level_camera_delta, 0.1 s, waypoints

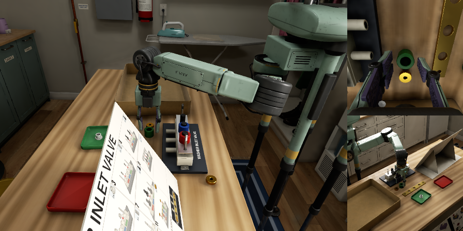R -71 458 675, 0 100 0, -100 0 -3, 46. Base. Camera 1383, 2 52 85, 100 -4 0

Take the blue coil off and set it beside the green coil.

R540430480500499500500 B500500500
